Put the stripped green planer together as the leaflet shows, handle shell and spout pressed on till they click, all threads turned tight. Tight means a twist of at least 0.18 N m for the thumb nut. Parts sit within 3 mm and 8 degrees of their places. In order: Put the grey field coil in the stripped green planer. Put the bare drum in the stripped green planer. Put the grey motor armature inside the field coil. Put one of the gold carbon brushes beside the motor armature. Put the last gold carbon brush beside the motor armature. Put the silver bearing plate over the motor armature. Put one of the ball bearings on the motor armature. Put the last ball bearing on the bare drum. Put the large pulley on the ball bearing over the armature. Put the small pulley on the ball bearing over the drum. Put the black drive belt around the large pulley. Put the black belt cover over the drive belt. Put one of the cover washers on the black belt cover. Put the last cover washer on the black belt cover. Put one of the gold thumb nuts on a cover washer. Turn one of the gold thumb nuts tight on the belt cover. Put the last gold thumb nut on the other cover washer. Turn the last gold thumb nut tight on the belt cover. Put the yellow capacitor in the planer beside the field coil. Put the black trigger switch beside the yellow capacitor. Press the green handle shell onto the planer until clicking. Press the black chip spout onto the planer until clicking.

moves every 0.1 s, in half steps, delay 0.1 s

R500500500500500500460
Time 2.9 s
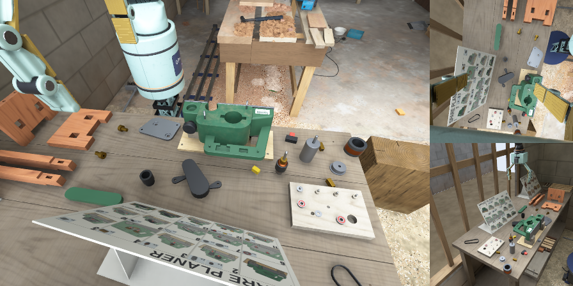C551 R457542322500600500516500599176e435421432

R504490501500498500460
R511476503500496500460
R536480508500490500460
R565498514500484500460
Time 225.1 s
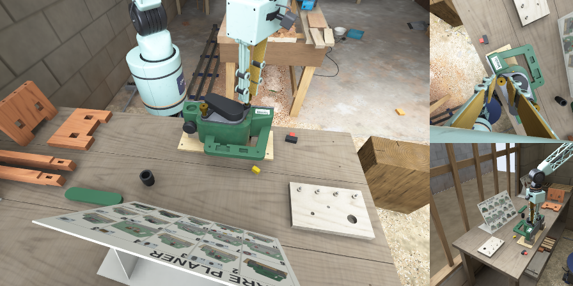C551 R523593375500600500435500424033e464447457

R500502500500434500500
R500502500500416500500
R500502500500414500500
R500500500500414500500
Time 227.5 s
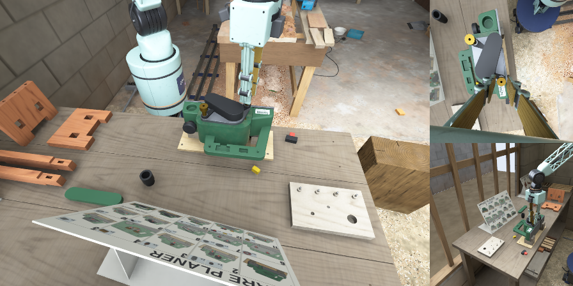C551 R523594375500600500529500596033e464447457

R500500500500414500500
R500500500500414500500
R500500500500414500500
R502500499500416500500
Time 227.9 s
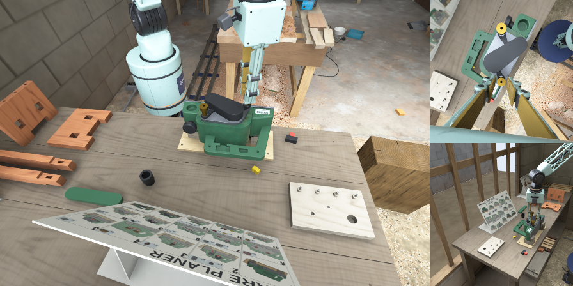C551 R523594375500600500469500595033e464447456

R500500500500416500500
R500500500500414500500
R500500500500414500500
R500500500500414500500
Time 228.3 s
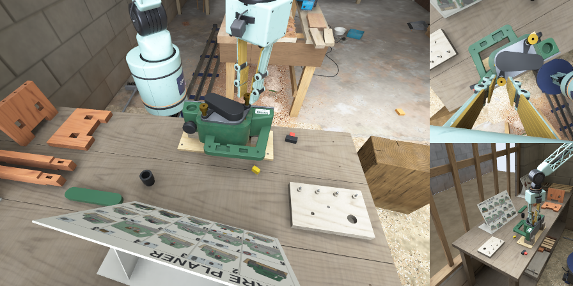C551 R523594375500600500424500565033e464447456

R500500500500414500500
R500500500500414500500
R500500500500414500500
R500500500500414500500
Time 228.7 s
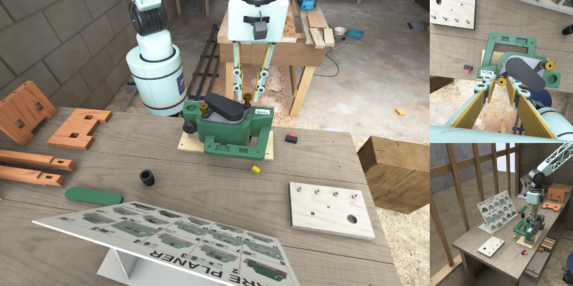C551 R523594375500600500400500509033e464447456

R500500500500428500467
R500500500500460500500
hold
hold
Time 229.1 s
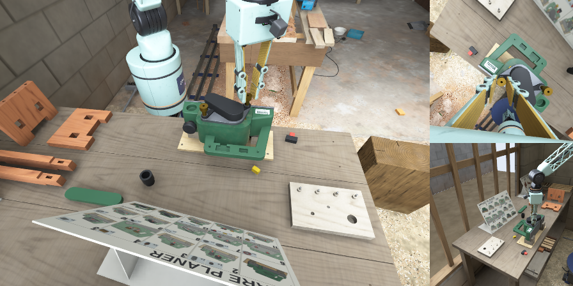C551 R523594375500600500408500461026e464447456

R500498500499514498500
R500498500499544498500
R500498500500572500500
R500498500500586500500
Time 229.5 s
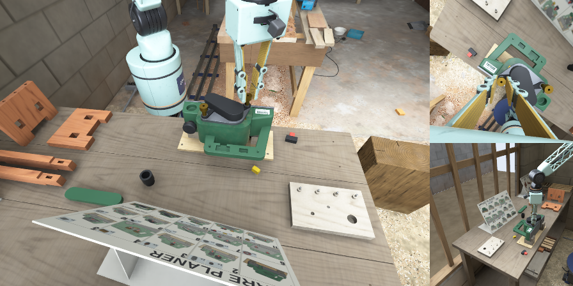C551 R523594375500600500404500473025e464447457

R500498500500586500500
R500498500500586500500
R500496500500586500500
R500496500500586500500
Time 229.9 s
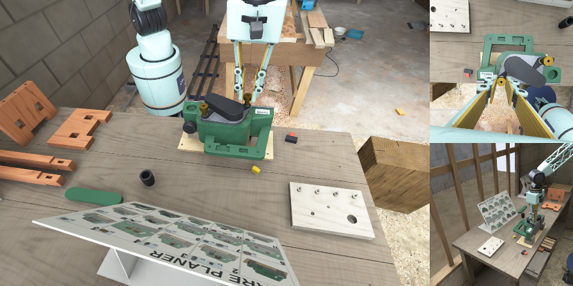C551 R523594375500600500409500541025e464447457

R500496500500586500500
R500496500500586500500
R500496500500586500500
R500496500500586500500
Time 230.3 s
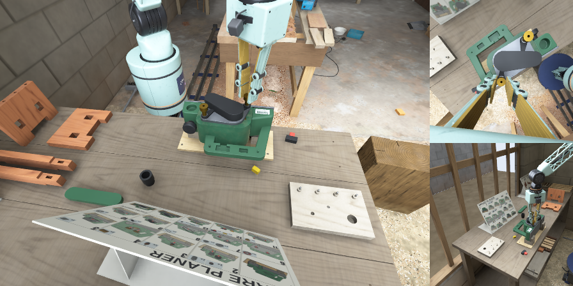C551 R523594375500600500450500586025e464447457

R500494500500586500500
R500494500499586498500
R500494500499584498500
R500494500500586500500
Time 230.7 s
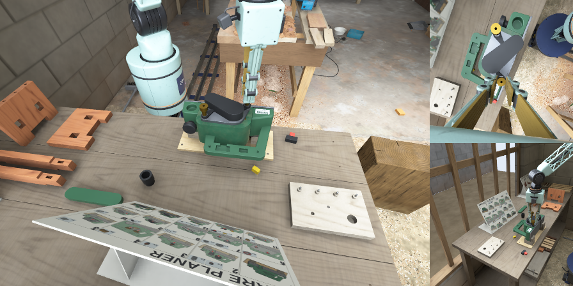C551 R523594375500600500509500600025e464447457

R500494500501586502500
R500494500500586500500
R500494500499586498500
R500494500499586498500
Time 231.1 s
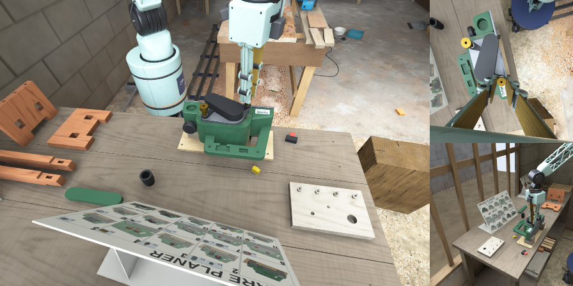C551 R523594375499600500559500581025e464447456

R500494500500586500500
R500494500500586500500
R500494500500586500500
R500494500500586500500
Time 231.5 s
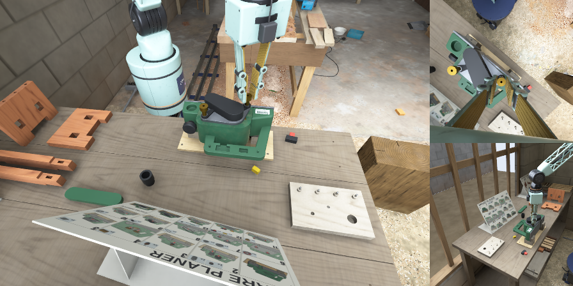C551 R523594375500600500597500524025e464447457

R500494500500584500500
R500494500500584500500
R500494500500586500500
R500494500500586500500
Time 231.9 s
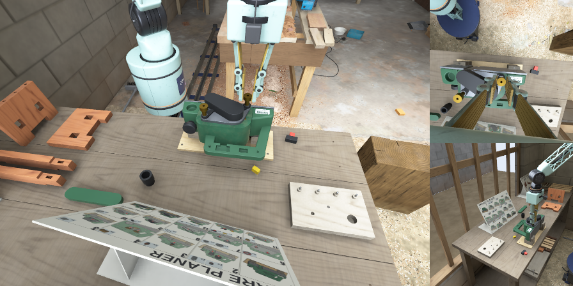C551 R523594375500600500596500471025e464447457

R500494500500586500500
R500494500500586500500
R500494500500586500500
R500494500500586500500
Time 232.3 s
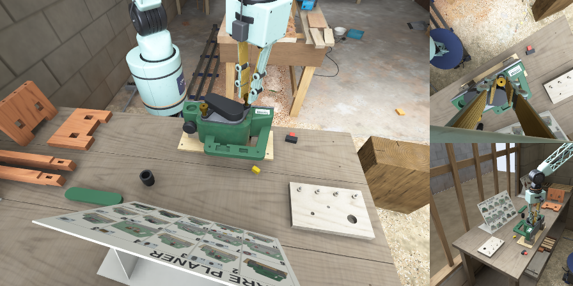C551 R523594375500600500554500416025e464447457

R500494500500586500500
R500494500500586500500
R500494500500584500500
R500494500500586500500
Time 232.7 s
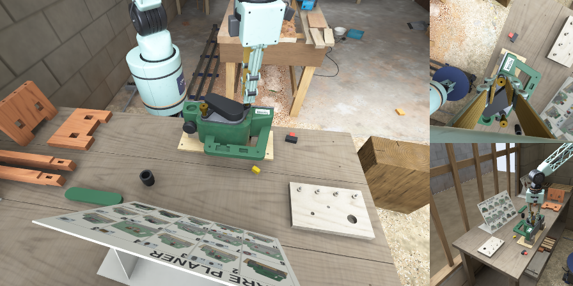C551 R523594375500600500504500400025e464447456

R500494500500586500500
R500494500500584500500
R500494500500564500500
R500494500500532500500
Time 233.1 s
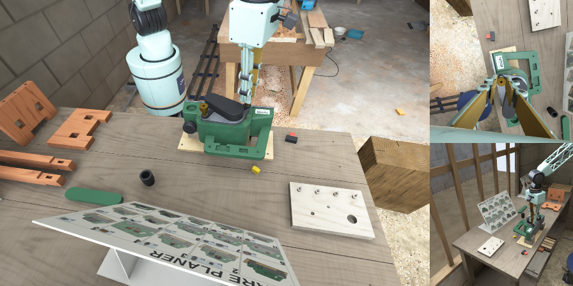C551 R523594375500600500440500420025e464447456

hold
hold
R500494500500500500510
R500494500500500500508
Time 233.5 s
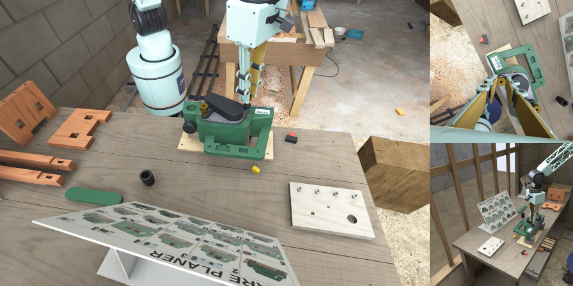C551 R523594375500600500434500425025e464447456

hold
hold
R500502500500498500500
R500502500500478500500
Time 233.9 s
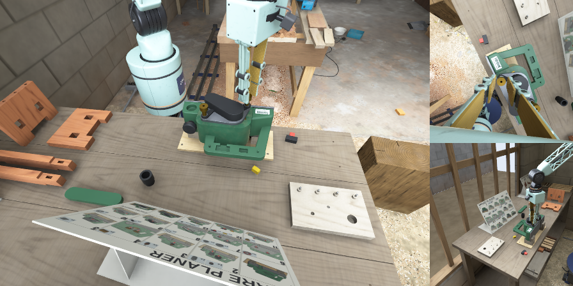C551 R523593375500600500434500425033e464447457

R500502500500446500500
R500502500500422500500
R501500502500414500500
R501500502500416500500
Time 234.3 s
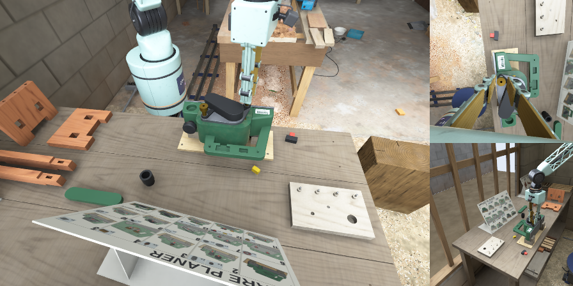C551 R523594375500600500476500403033e464447457

R500500500500416500500
R499502498500414500500
R500502500500414500500
R500502500500414500500
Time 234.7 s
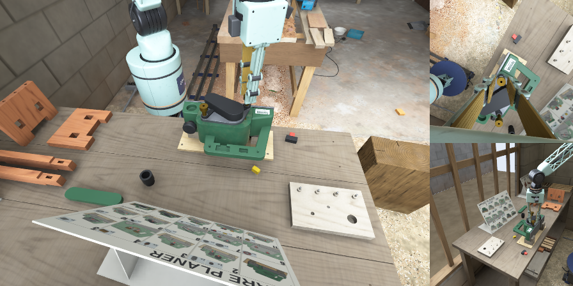C551 R523594375500600500529500404033e464447457

R500500500500416500500
R500500500500416500500
R500500500500416500500
R500500500500416500500
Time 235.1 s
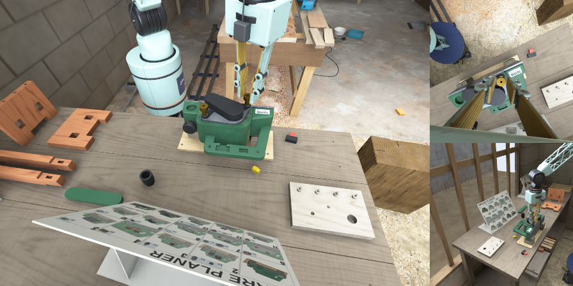C551 R523594375500600500583500445033e464447457

R500500500500416500500
R500500500500414500500
R500500500500416500500
R500500500500416500500
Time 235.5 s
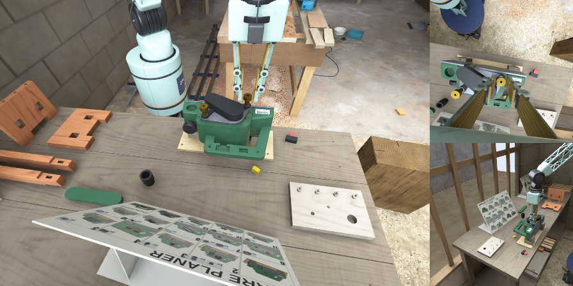C551 R523594375500600500600500503033e464447457

R500500500500414500500
R500500500500414500500
R500500500500416500500
R500500500500416500500
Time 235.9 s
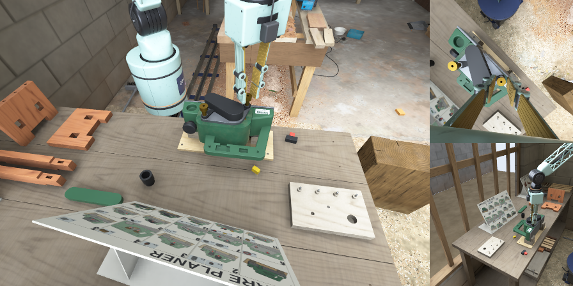C551 R523594375500600500584500554033e464447456

R500500500500416500500
R500500500500416500500
R500500500498414501500
R500500500498414501500
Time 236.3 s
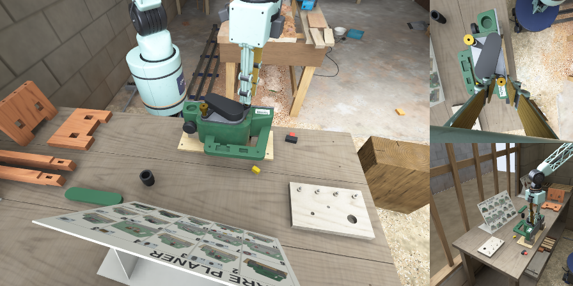C551 R523594375500600500539500592033e464447456

R500500500500414500500
R500500500500416500500
R500500500500416500500
R500500500500416500500
